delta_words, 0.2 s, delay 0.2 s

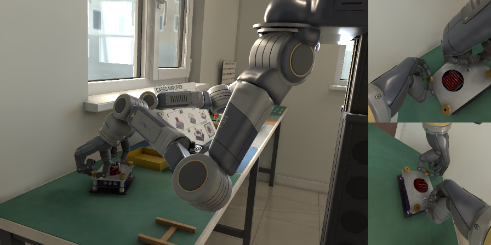R -201 348 913, -7 99 -8, -69 -10 -71, 0, tips 17 40 104, 20 51 106, 7 45 63, -10 43 56, -22 42 51. L -234 343 809, 0 100 0, 97 0 -23, 7, tips 14 -31 107, 22 -62 109, 7 -44 70, -9 -41 62, -21 -40 56. Base. Camera 386, 1 21 98, 100 -5 0

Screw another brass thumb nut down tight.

R right 3 down 14 away 1 tipaway 1 tipright 1t501506499i501494498m500500500r500500501l500500501 L left 1 down 1 away 1 tipaway 0 close 7t505491497i498511497m500500500r500500500l500500500 B500500500
